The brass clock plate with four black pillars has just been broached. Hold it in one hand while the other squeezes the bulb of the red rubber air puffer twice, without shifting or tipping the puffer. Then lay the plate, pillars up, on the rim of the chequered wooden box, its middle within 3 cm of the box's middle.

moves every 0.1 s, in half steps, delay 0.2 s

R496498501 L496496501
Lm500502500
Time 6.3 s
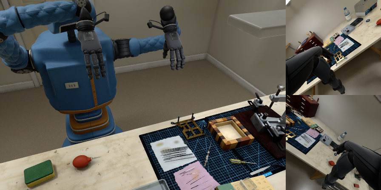C538 R460594413500600500533500406096t517487622i529606624m506607625r482607621e378557410 L537612460500600500467500594096t517513622i529394623m506393625r482393621e548616537

Lm500519499r501511502
L499498502m500544486r504542495
Li500501500m500556464r505564468
Lm500544457r504554450
Lm500520467r501527455
hold
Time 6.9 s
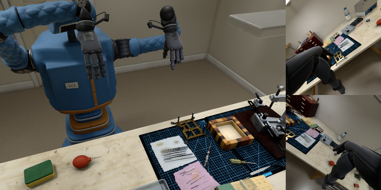C538 R460594413500600500533500406096t517487622i529606624m506607625r482607621e378557410 L537612460500600500467500594076t517513622i529395624m506445602r487447606e548616538

Lm500502493r500501492
Li500501501m500501496r500499495
R494506493t500506502i499494501m500494500r501494500 L501502494500492500500t500494502i499511502r500499496
R491522478500498500500t500511502i499489501m500488500r501488500 L504512481500478500500t500489502i498517500
R484540457t500511501i499489501m500488500r501488500 L508526463500462500500t500488502i499514499
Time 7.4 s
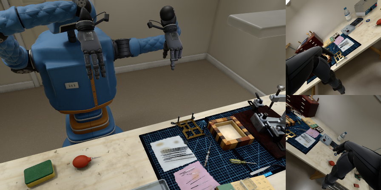C538 R460594413500600500533500406096t517487622i529606624m506607625r482607621e378557410 L537612460500600500466500594070t517513622i529395624m506457576r487461569e548616538

R478556439500496498500t500506500i500495500m500490500r501491500 L513538450500448498500t500489500i499510493
R474564434500494498500t500503500i500496500m500495500 L517546441500440498500t500490495i499510487
R474566432500496500500t500501500i500499500m500499500 L518550436500434500500t500491491
R474564434500496500500t500512501i500493501m500498500r500499500e485526479 L520550436500432500500t500489485i500503493e520468419
R474566434500496500500t500502500i500498500m500499500e465544465 L520550436500432498500t500491492i500501500m500500499e515460414
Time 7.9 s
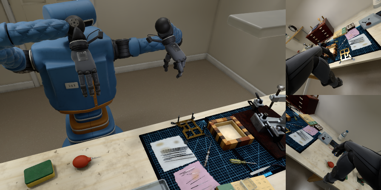C538 R455609398500600500537500407077t517499624i528593625m506592625r483592621e371565400 L541623447500600500428499570040t517495622i527419616m506457575r487460567e551612529

R474564432498496499500t500506500i500496500m500497500 L522550433499428496500t500488500i499511496m500500497r500500498e507446406
R473568428500496498500t500514500i499491500m500494500 L521552431500428498500t500499497i500501498m500499500r500499500e500444402
R474564432500494500500t500498500i500502500m500501500 L520550436500430498500t501495498i500505498m500500499r500500499e491444397
R474566434m500502500 L520550438500432498500t500504495i501494500m500500501r500500501e480440396
R476564434500496498500t500490499 L519548438500434498500e469440394
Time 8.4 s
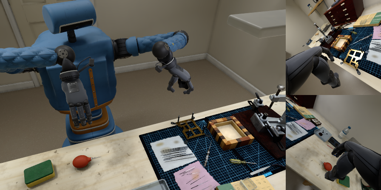C538 R449628379500600500540500409059t517511624i527585625m506588625r483592621e361577391 L548638429499600501401499511025t517483612i526426610m506456574r487460566e554600506

R477560438500496498500 L516542445500440498500m500500501e462448400
R480548449 L512530456498454499500e465464420
R486530468498498500500 L508518473498470499500e473478445
R491514486 L503510487498484500500e481488463
R494506493 L501502494498492500500
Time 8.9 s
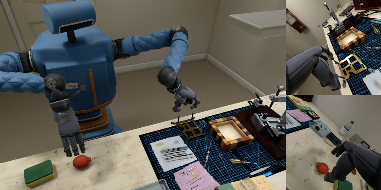C538 R444644362500600500543500410072t517502624i528591625m506591625r483592621e354589385 L553650414500600501409500458030t517486609i527421610m506456575r487460567e547586480

R497502495500500498500 L500498498500496500500
hold
hold
hold
hold
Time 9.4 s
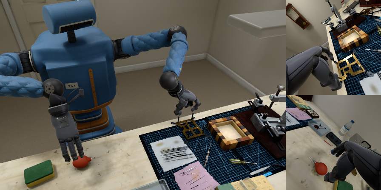C538 R443646360500600500544500410073t517502623i528591625m506591625r483592621e352591385 L553651412500600501412500452030t517486609i527421610m506456575r487460567e544585475

L498498500
hold
R497496503
R497494505
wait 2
L500500502
L508518498
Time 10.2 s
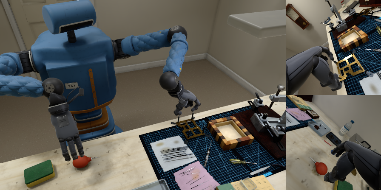C538 R443646360500600500544500410073t517502623i528591625m506591625r483592621e352590385 L553651412500600501412500453030t517486609i527421610m506456575r487460567e544585475

L516542496498500499500
L516564496
L508576498
L500568500
L499554502
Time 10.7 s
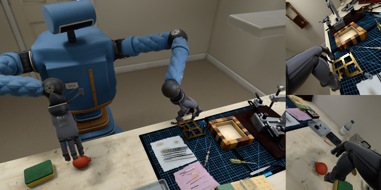C538 R443646360500600500544500410073t517502623i528591625m506591625r483592621e352590385 L557663411500600500412500452030t517486609i527421610m506456575r487460567e545588473

L499538502
L499526502
L499512502
L499502502
hold
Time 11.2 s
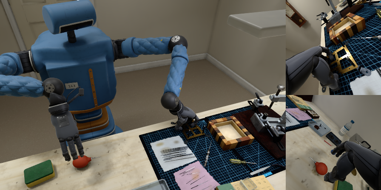C538 R443646360500600500544500410073t517502623i528591625m506591625r483592621e352590385 L557675411500600500412500453030t517486609i527421610m506456575r487460567e545594470

R498498500
Rt500504500i500499500m500497500r500498500 Lt500497499i500503500
Rt500506500i500497500m500495500r500495500 Lt500492499i499509500
Rt500506500m500495500 Lt500490500i499512500
Rt500504500i500497500m500496500r500495500 Lt500501500i499512500
Ri500496500 Lt500500499i500500499
Lt500498498i500499498m500500498r500500498
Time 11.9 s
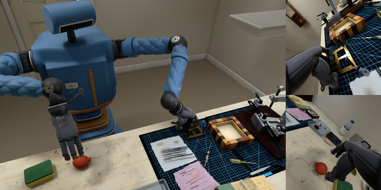C538 R443646360500600500544500410065t517507623i527589625m506587625r484588621e352591385 L557676411501600500412501453022t517480608i526428609m506456575r487460567e545594469

Rt500501500i500501500r500499500 Lt500494499i500501498m500500497r500500497
Rt500506500i500499500m500498500 Lt500495499
Rt500501500i500501500m500499500 Lt501494499i500505499m500500497r500500497
R499500502500502500500t500504500i500497500m500499500 L498494500i500506499m500500497r500500497
R498504500500504500500t500497500i500498500m500501500 L498492500t501494499m500500497
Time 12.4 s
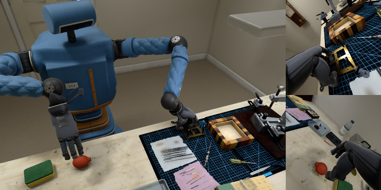C538 R443646360500600500544500410060t517510623i527587625m506585625r484585621e352591385 L557676411500600500412500453019t517479607i526430608m506456572r487460564e545594469

R498506500500508500500 L498492500m500500497r500500497
R498508500500510500500 L499492502t501494499i500506498m500500497
R499510502500508500500 Lm500500497r500500497
R498510500500508500500
R498510500500510500500 Lt500498500i500502500m500499498r500499499
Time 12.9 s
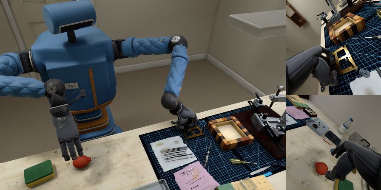C538 R443647360500600500539500408059t517509624i527585625m506585625r484585621e354591385 L557675411500600500412500453016t517477607i526432608m506456568r487460560e545594470

R498510500500510500500 L498498500
R498512500500510502500 Lm500500501r500499501
R498514500500508500500
R499516502500506500500 L499498502t500498500i500504499
R499522502 L499496502
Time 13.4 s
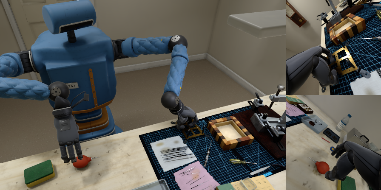C538 R443651360500600500531500405059t517509624i527584625m506585625r484585621e356592384 L557674411500600499412500453013t517474607i526433608m506455565r487459559e545594470

R498524500
R499526502
R499524502 L497494503
R499524502
R498522500 L498494500
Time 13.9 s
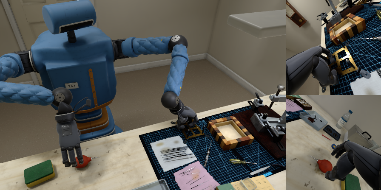C538 R443658360499600500528500404059t517509624i527584625m506585625r484585621e358595383 L557674411500600500412500453012t517474607i526434609m506456567r487459559e545594470

R498520500 L498492500
R496516501 L498490500
R497512503 L499488502t501496499i500504498m500500501r500500501
R499510502 L499486502
R499510502 L496484501
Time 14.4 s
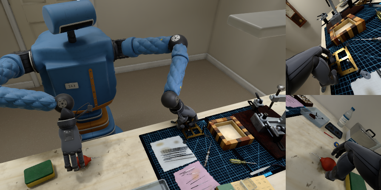C538 R443664360499600500529500404059t517509624i527584625m506585625r484585621e358599383 L557673411500600500412500453012t517474607i526434609m506456567r487459559e545593470

R498510500 L496478501
R496510501 L498474500e500500498
R496510501 L499470502
R498508500 L499466502
L498462500
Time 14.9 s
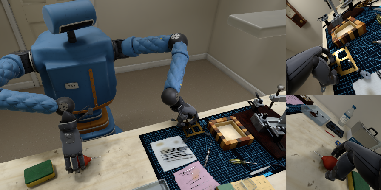C538 R443668360499600500528500404059t517509624i527584625m506585625r484585621e359601382 L557669411500600500412500453012t517474608i526434609m506456568r487459560e545592471

L498462500
L497464503
R499498502 L497468503
L498476500
L498480500
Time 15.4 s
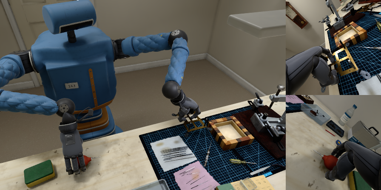C538 R443669360499600500528500404059t517509624i527584625m506585625r484585621e359601382 L557661411500600500412500453012t517474608i526434609m506456568r487459560e545589473

L498486500
L499490502
hold
hold
hold
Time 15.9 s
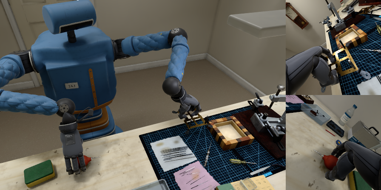C538 R443669360499600500528500404059t517509624i527584625m506585625r484585621e359601382 L557657411500600500412500453012t517474608i526434609m506456568r487459560e545587474

hold
hold
L495492503
hold
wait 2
Rt500503500i500498500m500497500r500497500
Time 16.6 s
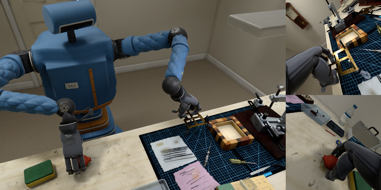C538 R443669360500600500528500404059t517509624i527584625m506585625r484585621e359601382 L557656411500600500412500453012t517474608i526434609m506456568r487459560e545587474

Rt500509500i499493500m500492500r501492500
R497498503t500512500i499489500m500488500r501488500
Rt500511500i499489500m500488500r501488500
Rt500510500i499487500m500488500r501488500
Rt500505499i500497499m500500499r500496500
Rt501519495i499491497m500498498
Rt503533489i499486495m500496497
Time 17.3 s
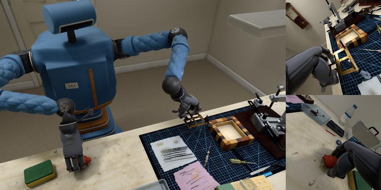C538 R443669360500600500528500404037t517519624i526573625m506572625r485571621e359601382 L557656411500600500412500453012t517474608i526434609m506456568r487459560e545587474

Rt504533488i499482494m500491497
R497496503t504530489i498478494m500487497r501492498
R497496505i498477493m500486496
R497496505
R497496507t504531488
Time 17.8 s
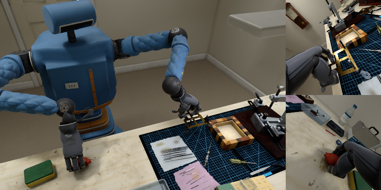C538 R443670360499600500528500404027t517528622i526571624m506572624r485571621e359601382 L557656411500600500412500453012t517474608i526434609m506456568r487459560e545587474

R496496507m500489497
R496498507
hold
hold
hold
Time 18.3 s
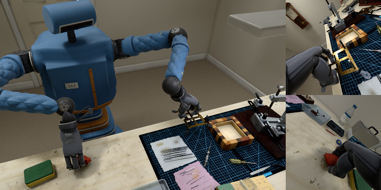C538 R443669362500600500528500404027t517526623i526570624m506570624r486568621e359601382 L557656411500600500412500453012t517474608i526434609m506456568r487459560e545587474

R500496498t501517495i499489497m500494498r500497499
Rt500501500i500499500m500499500r500499500
R500496498t500499500i500501500m500501500r500501500
R499498496t500499500i500502500m500502500r500502500
R499498496t500500499i500502500m500502500r500503500
R500496498t501501500i500501500m500502500r500504500
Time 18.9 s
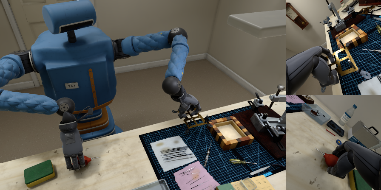C538 R443669361499600500528500404031t517523623i526571624m506570624r486568621e359601382 L557656411500600500412500453012t517474608i526434609m506456568r487459560e545587474

R498496499t501493500i501507500m500508500r499509500
Rt501491500i501511500m500511500r499510500
Rt500491500i501511500m500511500
Rt500495500i500505500m500503500
R499498502t499505500i500496500m500496500r500496500
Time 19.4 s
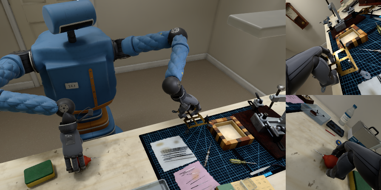C538 R443669360499600500528500404048t517515623i527580625m506580625r485577621e359601382 L557656411500600500412500453012t517474608i526434609m506456568r487459560e545587474

R499498504t500513500i499489500m500489500r501490500
R497498507t500513500i499488500m500488500r501488500
R496496507t500511500i499488500m500488500r501488500
R495496505t500504499i500498499m500499499r500500499
R497496505t501518496i499492498m500498498r500503500
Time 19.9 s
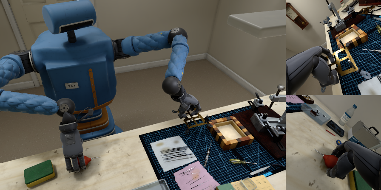C538 R443669361499600500529500404041t517519623i526577625m506576625r485572621e359602382 L557656411500600500412500453012t517474608i526434609m506456568r487459560e545587474

R497498507t503531489i499486496m500495497
Rt504533488i499482495m500491497
Rt504530488i498478494m500486496r501493498
Rt504528490
Rt504528489i498477494r501492498
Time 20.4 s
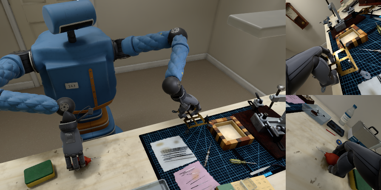C538 R443669362500600500528500404027t517530622i526573624m506574624r485573621e359601382 L557656411500600500412500453012t517474608i526434609m506456568r487459560e545587474

Rt503523492i499483496m500491498r500495499 L500496500
R498496499t501509497i500495499m500498499r500499500 L510496500
R497496497t500501499i500502500m500502500r500502500 L524496497
R499496496t500500499i500503500m500503500r500503500 L541496492
R500498498t500500499i500503500m500503500r500504500 L555496489500502500500
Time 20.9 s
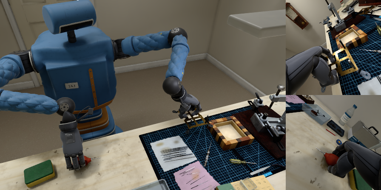C538 R443669361499600500529500404027t517527623i526571624m506571624r485570620e359601382 L558656411500600500412500453012t517474608i526434609m506456568r487459560e545587474

R500498498t500500499i500501500m500502500r500504500 L571496486
R499494496t500496500i500504500m500504500r499506500 L585494484500502498500
R500482498t500486501i501511500m500511500r499510500 L589494484500502498500
R498466500t501479501i502517500m500518500r499514500 L588494482500502498500
R495442503t501481501i501515500m500516500 L584494483500504498500
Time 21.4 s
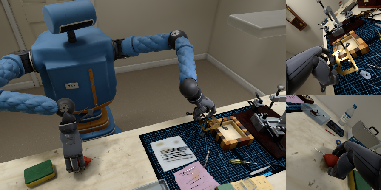C538 R443669360499600500528500404039t516522622i526578625m506578624r485575621e359601382 L575656407500600500411500454012t517474608i526434609m506456568r487459560e545589472

R491424504t500492500i500505500m500505500 L574496485
R476418510t499500500i500496500m500496500e476456512 L557506489
R458420516t500503500 L537518491
R447424518 L516522496
R443432519 L502524500
